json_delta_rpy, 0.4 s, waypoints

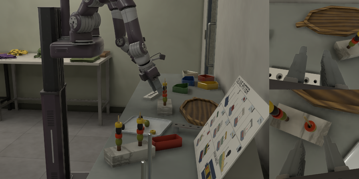R 439 -399 988, 43 21 -88, 45 -89 0, 35. L 428 -104 1050, 74 -35 -57, -44 -90 -1, 28. Base. Camera 310 -1877 1347, 1 97 -24, 100 -1 0

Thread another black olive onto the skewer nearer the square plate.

{"right": {"position": {"x": -60.8, "y": -59.2, "z": -10.0}, "rotation": {"roll": 0.0, "pitch": 0.4, "yaw": 15.9}, "grip": 0.33}, "left": {"position": {"x": -0.3, "y": 0.0, "z": -0.1}, "rotation": {"roll": 0.2, "pitch": 0.3, "yaw": -0.6}}, "base": {"forward": -0.2, "left": -0.2, "turn_left": 0.0}}
